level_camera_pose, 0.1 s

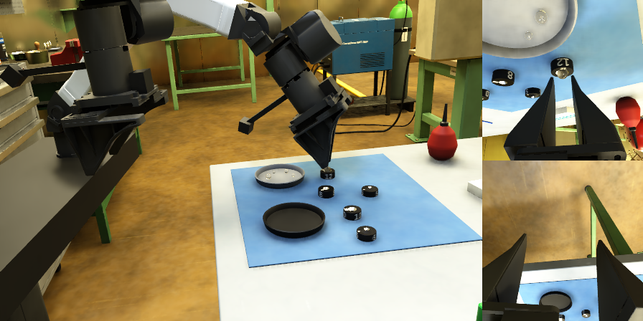R -213 199 566, 6 100 -1, 13 0 99, 75. L 122 280 698, 53 82 -20, 36 -1 93, 18. Camera 312, -3 36 93, 100 7 0
R447550391506600499513500599075 L530570424553582480536499593018

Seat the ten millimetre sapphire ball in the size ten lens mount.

L524567425547586482538499593018
